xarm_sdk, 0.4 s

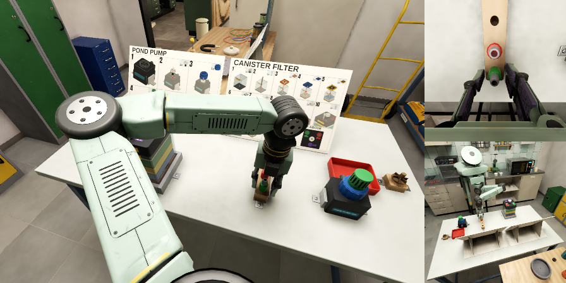R 577 -152 63, 0 0 -100, -30 -95 0, 43. Base. Head 0 44. Camera 238 0 558, 73 0 -69, 0 -100 0
arm.set_servo_cartesian([576.8, -152.5, 63.2, -179.8, -0.1, -17.3])
arm.set_gripper_position(304)
base.move(0.0, 0.0, 0.0)
head.move(0.0, 43.5)

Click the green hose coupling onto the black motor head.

arm.set_servo_cartesian([576.8, -152.4, 63.3, -179.8, -0.1, -17.3])
arm.set_gripper_position(0)
